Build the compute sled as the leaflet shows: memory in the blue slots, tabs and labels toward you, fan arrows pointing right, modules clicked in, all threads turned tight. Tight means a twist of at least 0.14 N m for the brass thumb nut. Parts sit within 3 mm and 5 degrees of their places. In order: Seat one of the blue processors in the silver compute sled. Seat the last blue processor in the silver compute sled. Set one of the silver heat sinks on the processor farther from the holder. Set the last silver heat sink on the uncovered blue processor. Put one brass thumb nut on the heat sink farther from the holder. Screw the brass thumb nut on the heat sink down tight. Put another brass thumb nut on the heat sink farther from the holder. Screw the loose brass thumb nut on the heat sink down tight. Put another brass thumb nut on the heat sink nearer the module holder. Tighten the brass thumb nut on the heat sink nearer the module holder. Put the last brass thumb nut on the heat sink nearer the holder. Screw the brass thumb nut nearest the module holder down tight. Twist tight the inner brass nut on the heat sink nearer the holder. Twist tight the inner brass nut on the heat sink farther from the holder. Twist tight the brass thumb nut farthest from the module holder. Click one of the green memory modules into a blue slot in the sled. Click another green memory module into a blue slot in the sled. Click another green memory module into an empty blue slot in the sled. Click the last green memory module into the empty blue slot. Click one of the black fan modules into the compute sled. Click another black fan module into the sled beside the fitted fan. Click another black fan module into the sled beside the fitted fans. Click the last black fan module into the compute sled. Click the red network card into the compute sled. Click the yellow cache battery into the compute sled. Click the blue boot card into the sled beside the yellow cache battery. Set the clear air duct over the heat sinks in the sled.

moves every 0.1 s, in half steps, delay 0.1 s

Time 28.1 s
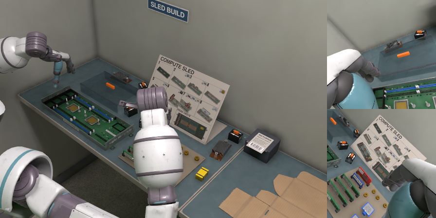C537 R499712494500600499532501595119t521486652i530630654m506630655e499733385 L389724603500600500468500405119t522514652i530370654m506370654e277719595

hold
R500496500 L500496500
R500490500e504500509 L500488500e509506501
R499480497e508496514 L500478500e514506499
R499470497e508486514 L500470500e515496497
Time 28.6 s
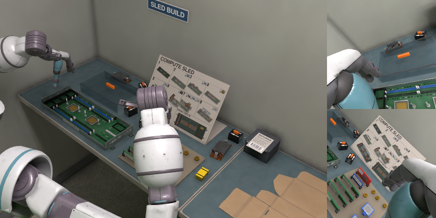C537 R499711494500600499532501595119t521486652i530630654m506630655e499733386 L389722603500600500468500405119t522514652i530370654m506370654e278719595

R500462500e506476513 L499462497e514486496
R500454500e508468514 L499454497e512478495
R498448499e509464517 L500448500e515472495
R500448500e507464516 L500448500502500501500e515470495
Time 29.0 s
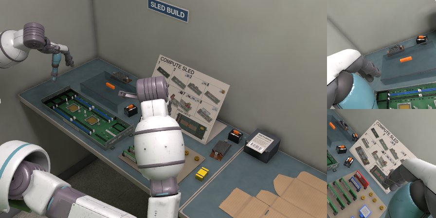C537 R499701494500600499532501595119t521486652i530630654m506630655e501728389 L389713602500600500468500405119t522514652i530370654m506370654e281716594

R500450500501500498500e506462510 L500450500e510468494
R500452500e503460506 L500452500e507466495
R500458500e502462504 L500458500e506470494
R500458500e502462504 L500458500e506468494
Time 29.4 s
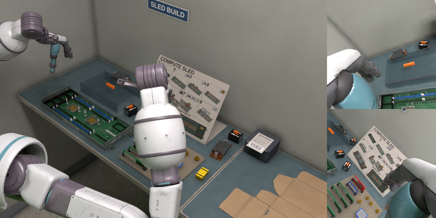C537 R499690494500600500532500595119t521486652i530630654m506630655e502719392 L389702602500600501468501405119t522514652i530370654m506370654e284709593

R500456500e502462504 L500458500e504466493
R500452500e503458506 L501452498e506462494
R500456500e501460503 L501454498e504464493
R498456499e500458500 L500454500501500498500e504464493
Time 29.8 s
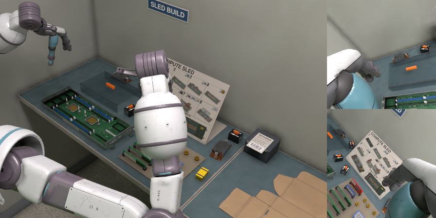C537 R499679494500600500532500595119t521486652i530630654m506630655e503708393 L389691602500600501468501405119t522514652i530370654m506370654e286699591

R498456499e500458500 L500454500e502464492
R500450500e501456503 L500452500e505460491
R500452500502500501500e500456500 L500452500e503458490
R501452498e499456497 L500452500e503458490
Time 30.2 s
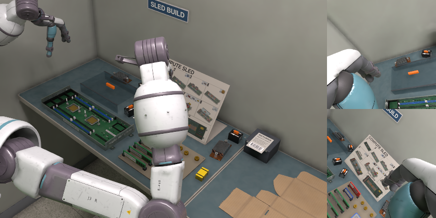C537 R499670493500600500532500595119t521486652i530630654m506630655e503701394 L389681602501600501468501405119t522514652i530370654m506370654e286693590

R501460498e499460497 L499458497e502462489
R500460500e499460497 L499460497e502464489
R500460500e499460497 L500460500e501464487
R500458500e499456497 L500458500e502462485
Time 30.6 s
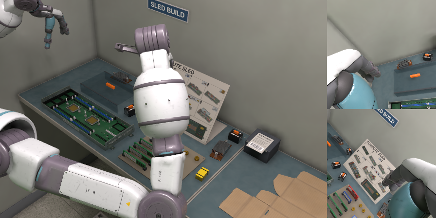C537 R499660493500600500532500595119t521486652i530630654m506630655e503689393 L388671602501600501468501405119t522514652i530370654m506370654e287683587

R500456500e499454495 L500458500e503462483
R500462500e499456495 L500464500e502468480
R500470500e496460491 L502472501e499472478
R501480503498500499500e494466490 L501482503e497478477
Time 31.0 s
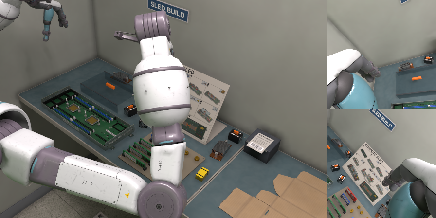C537 R499652493500600500532500595119t521486652i530630654m506630655e503682392 L389663602501600501468501405119t522514652i530370654m506370654e287677584

R501492503 L501498503499500502500e502496485
R501500505 L501508505e508512493
hold
R502496501500500500500 L502494501500500500500
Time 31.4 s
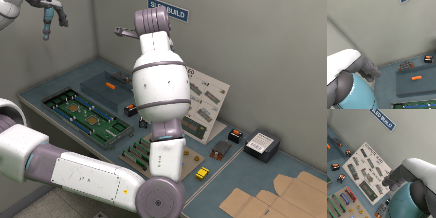C537 R499652494500600499532501595119t521486652i530630654m506630655e502677391 L389664603500600500468500405119t522514652i530370654m506370654e287676581

R499494497
hold
hold
B502496500
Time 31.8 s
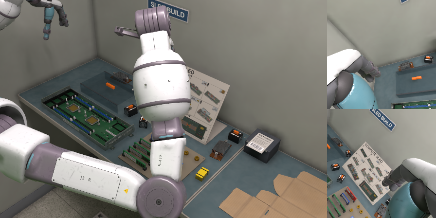C537 R499651494500600499532501595119t521486652i530630654m506630655e502676391 L389663603500600500468500405119t522514652i530370654m506370654e288676581

B504489500
B507481500
B510474500
B512470500
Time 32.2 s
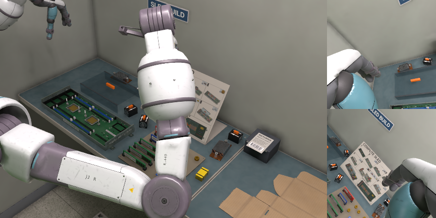C537 R504650494500600499532501595119t521486652i530630654m506630655e507676391 L394663603500600500468500405119t522514652i530370654m506370654e292676581

B512469500
B512469500
B511472500
B509478500
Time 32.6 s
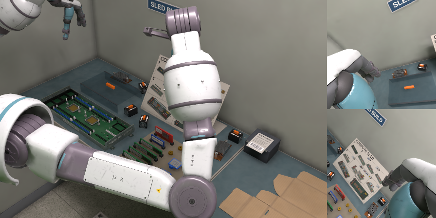C537 R522651495500600499532501595119t521486652i530630654m506630655e524676392 L411663604500600500468500405119t522514652i530370654m506370654e310676582

L496498500 B506485500
B503492500
B502496496
B505493484
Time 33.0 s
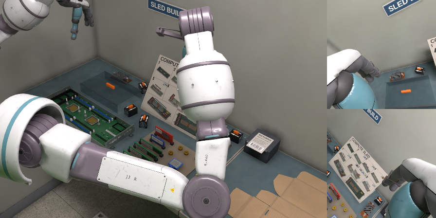C537 R527651495500600499532501595119t521486652i530630654m506630655e529676391 L417663604500600500468500405119t522514652i530370654m506370654e316676582

B509485468
B513477453
B517471443
B519467436
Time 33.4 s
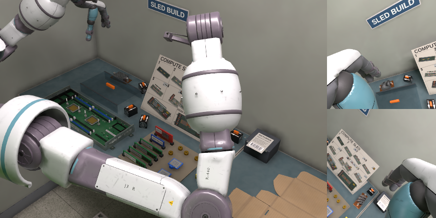C537 R538650479501600499542501591119t521486652i530630654m506630655e531676379 L440663599501600499458500409119t522514652i530370654m506370654e333676587

B519466432
B518467434
B517470440
B515475449
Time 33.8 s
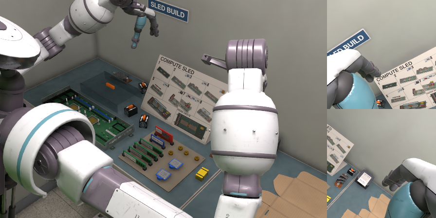C537 R561651445499600499559501581119t521486652i530630654m506630655e532677349 L489663582499600500441499419119t522514652i530370654m506370654e381676592

B511482461
B506489477
hold
hold
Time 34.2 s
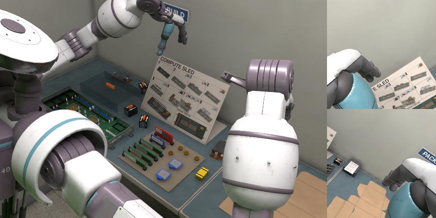C537 R570652426499600500567501574119t521486652i530630654m506630655e530677331 L512663570499600500433499426119t522514652i530370654m506370654e409676590

hold
hold
hold
hold
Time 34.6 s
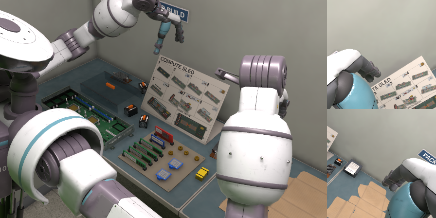C537 R567650428500600499567501574119t521486652i530630654m506630655e530676331 L509663571500600500433500425119t522514652i530370654m506370654e408676591

hold
hold
hold
hold
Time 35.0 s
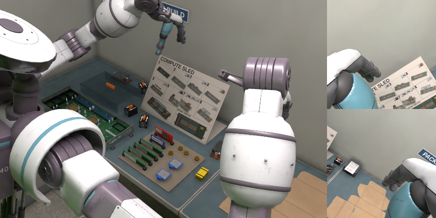C537 R568651427499600499567501574119t521486652i530630654m506630655e530676331 L510663570500600500433500426119t522514652i530370654m506370654e409676590

hold
Li498500500m500512500
Li495500500m500541491
Li493500499m501566465
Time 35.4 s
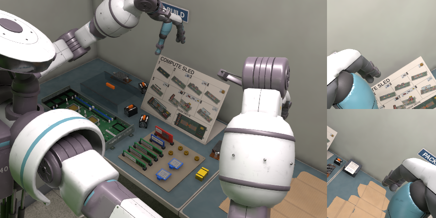C537 R568651427500600499567501574119t521486652i530630654m506630655e530676331 L510663571500600500433500426119t522514652i529370654m506378654e409676590

Li494500499m502558445
Lm500531456
hold
Lm501502490
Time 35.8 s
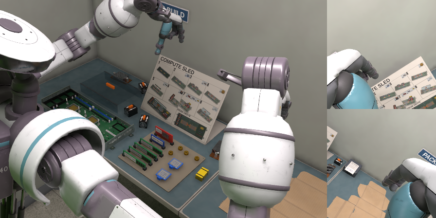C537 R568651427500600499567501574119t521486652i530630654m506630655e530676331 L510663571500600500433500426086t522514652i522371653m507444601e409676590

Lm501501493
hold
hold
hold
hold
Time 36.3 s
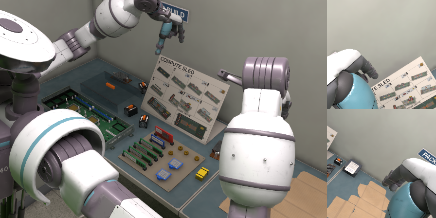C537 R568651427500600499567501574119t521486652i530630654m506630655e530676331 L510663571500600500433500426085t522514652i522371653m509446593e409676590

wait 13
L500508496500504500500t500498500i500509502e494498503
L502520489500508500500t500495501i500512502e482496508
L501534482500514500500t500492501i500514501e469490514
L501546475500520500500t500491501i500511500e457484519
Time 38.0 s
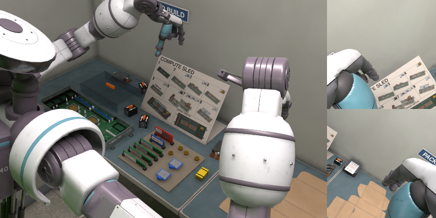C537 R568651427500600499567501574119t521486652i530630654m506630655e530676331 L511666569500600500430500428076t522510653i522381654m509446593e405674592

L501560466501524498500t500490500i500510500e450486519
L501568462499528497500t500490500i500510500e458506513
L501572459498530499500t500489500i500511500e469534505
L503578458498532499500t500489500i500511500e478550501
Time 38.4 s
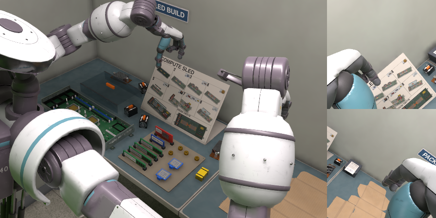C537 R568651427500600499567501574119t521486652i530630654m506630655e530676331 L511676563500600501420501441059t522499653i522393654m509446593e398673595

L504574456498532499500t500489500i500511500
L503576458498530499500t499489500i500511500
L503574458499530497500t500489500i501511500
L502574457498532499500t500490500i501511500e487568490
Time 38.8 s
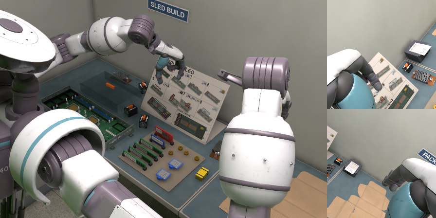C537 R568651427500600499567501574119t521486652i530630654m506630655e530676331 L512693554501600501408501461039t522486653i522407654m509446593e394684594

L501574459498532499500t500490500i500504500
L502574460498530499500t500490500i500504500
L502572460499530497500t500490500
L503574458499530497500t501492498i502511498m500500499
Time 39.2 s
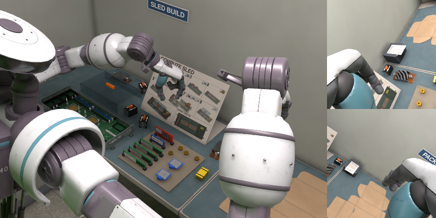C537 R568651427500600499567501574119t521486652i530630654m506630655e530676331 L512709544501600501401502484022t521473653i523416655m509446593e392697592

L502574460498530499500t500501500i500500501m499500500
L502574460498530499500t500500501i500498501m500500501
L502574460498530499500t500494499i500505499m500500499e493534489
L503574458498530499500t502476494i503522493m500500496
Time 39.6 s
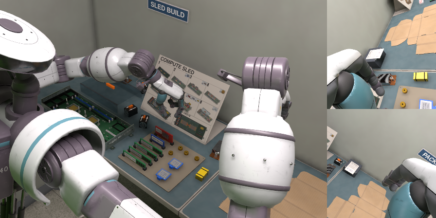C537 R568651427500600499567501574119t521486652i530630654m506630655e530676331 L513725535503600500400503507016t521469653i523419655m508446593e390706590

L503572458498530499500t500499500i500498500m500499500
L503574458498530499500t499507502m500500502
L503574458499530497500
L502576460501530498500i499495501
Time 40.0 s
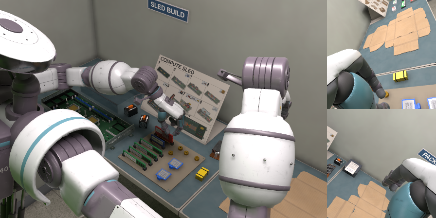C537 R568651427500600499567501574119t521486652i530630654m506630655e530676331 L514741526503600499404503529007t522461652i524423654m508445592e389714586

L501576462500530500500
L502576464498528499500
L503570471498520499500
L500560479498514499500e501520487
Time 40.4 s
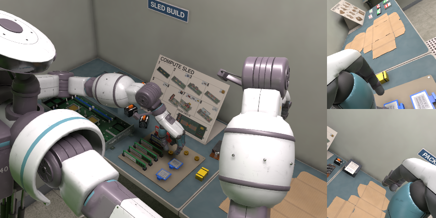C537 R568651427500600499567501574119t521486652i530630654m506630655e530676331 L514760517503600498414504551014t521466653i523418655m508446593e391723581

L500542488498508499500
L499530497500504500500
L498516499
hold
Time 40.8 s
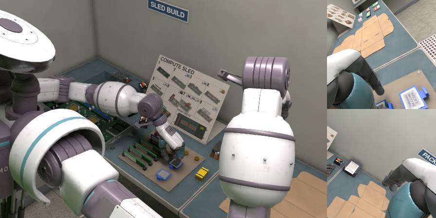C537 R568651427500600499567501574119t521486652i530630654m506630655e530676331 L514769515503600498417504556014t521467653i523418655m508446593e391725580

hold
L500506500500498500500
L501514498
L501520498500498500500
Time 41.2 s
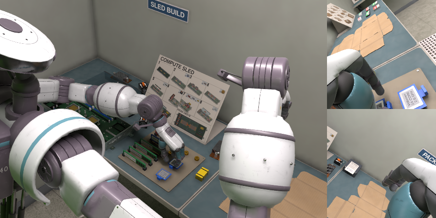C537 R568651427500600499567501574119t521486652i530630654m506630655e530676331 L514770515504600498417504556014t521467653i523418655m508446593e390725580

L501520498
L501520498501498498500
L500516500
L498510499
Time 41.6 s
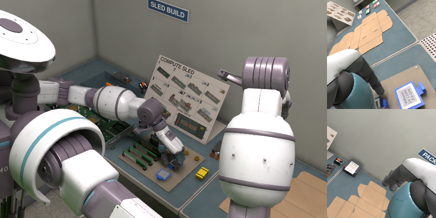C537 R568651427500600499567501574119t521486652i530630654m506630655e530676331 L515774514504600498416504554014t521467653i523418655m508446593e389728578

L500506500
L500504500
hold
hold
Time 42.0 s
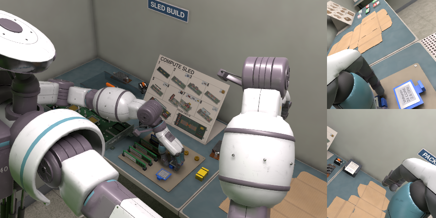C537 R568651427500600499567501574119t521486652i530630654m506630655e530676331 L515775514504600498416505554014t521466653i523418655m508446593e389728578

Lt500497500i500502500
Lt500494500i500505500
hold
Lt500495500i500505500
Lt500495500i501505500
Lt500495500i501505500
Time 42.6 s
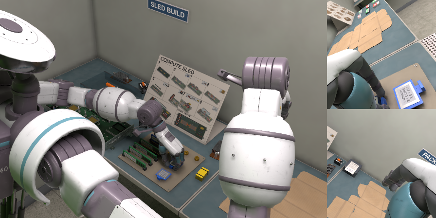C537 R568651427500600499567501574119t521486652i530630654m506630655e530676331 L515775514504600498416504554006t521461653i523423655m508446593e389728578

Lt500498500i501505500
Lt500496498i500505498m500500499
Lt501490497i501510497m500500496
Lt502485495i502513495
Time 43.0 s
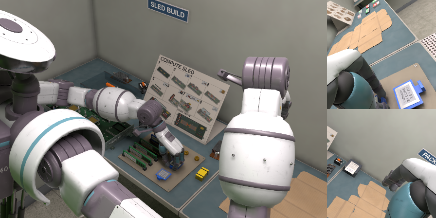C537 R568651427500600499567501574119t521486652i530630654m506630655e530676331 L515775514504600498416505554003t521459654i524426655m508446593e389728578

Lm500500496
Lt501485496i502513496m500500496
Lm500500496
Lt502486496m500500496
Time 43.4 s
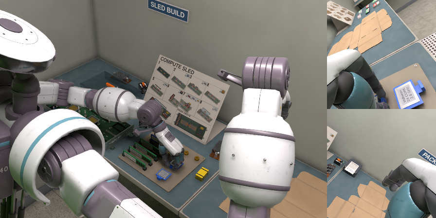C537 R568651427500600499567501574119t521486652i530630654m506630655e530676331 L515775514504600498416504554001t521458653i524427655m508445588e389728578

hold
L500498500i502514495m500500496
L500492500
L500484500m500500496
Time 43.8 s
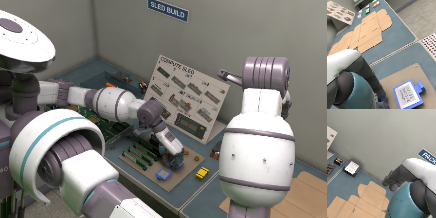C537 R568651427500600499567501574119t521486652i530630654m506630655e530676331 L515775514504600498416504554001t521457653i524427655m509445583e389728578

L500472500
L500464500m500499498
L502466501
L500478500
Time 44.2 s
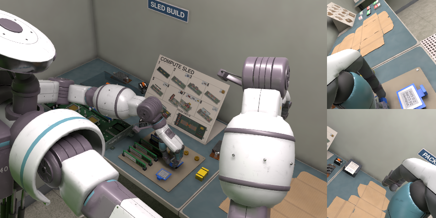C537 R568651427500600499567501574119t521486652i530630654m506630655e530676331 L515770514504600498416505554001t521457653i524427655m509445580e390726579

L500490500
hold
hold
hold
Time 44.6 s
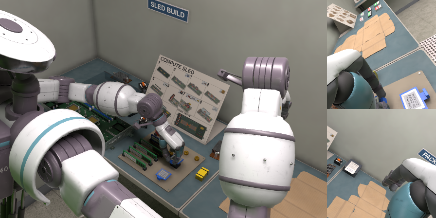C537 R568651427500600499567501574119t521486652i530630654m506630655e530676331 L515767514504600498416504554001t521457653i524427655m509444579e391725580

L496486502
L488472509
L469466526
L447470539e446472529
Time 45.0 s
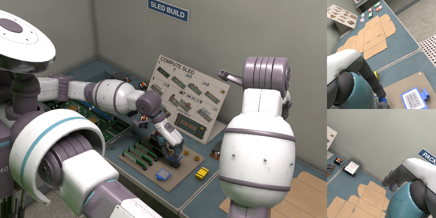C537 R568651427500600499567501574119t521486652i530630654m506630655e530676331 L513763516504600498416504554001t521457653i524427655m509444579e390724581

L431478552
L421486561499502502500
L416496565
L418500566
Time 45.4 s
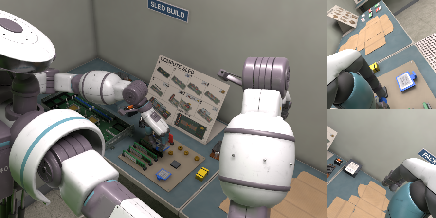C537 R568651427499600499567501574119t521486652i530630654m506630655e530677331 L497759528504600498417504555001t521457653i524427655m509444579e374719587

L419500564
L417500563
L417502563e402464506
L419500564499502502500
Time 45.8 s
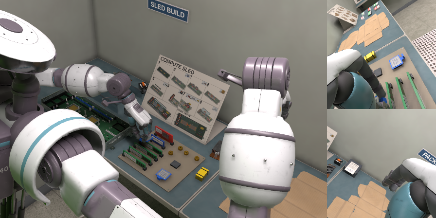C537 R568651427499600499567501574119t521486652i530630654m506630655e530677331 L479759541504600498417504555001t521457653i524427655m509444579e352714590

L418500566
L417502563
L419500564
L419500564
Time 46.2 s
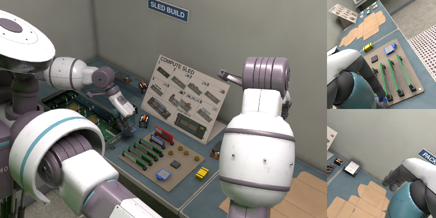C537 R568651427499600499567501574119t521486652i530630654m506630655e530677331 L461759555504600498417505556001t521457653i524427655m509444579e330706589

L417502563
L417500563502502501500e424452484
L418500566
L418500566
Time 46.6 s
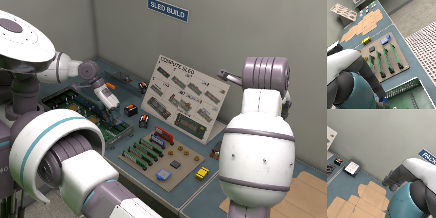C537 R568651427499600499567501574119t521486652i530630654m506630655e530677331 L443759569504600499418504557001t521457653i524427655m509444579e312697585

L419500564
L419500564499502502500
L417502563
L417500563
